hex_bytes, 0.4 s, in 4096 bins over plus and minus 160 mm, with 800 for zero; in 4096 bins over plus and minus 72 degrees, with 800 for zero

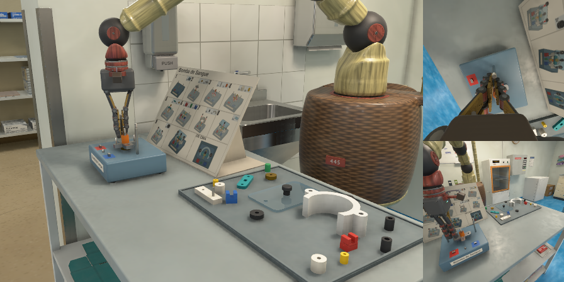R -267 294 1134, 1 100 0, 96 -1 26, 4. Camera 401, 0 28 96, 100 0 0

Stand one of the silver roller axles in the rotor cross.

7FE803809800800800D98
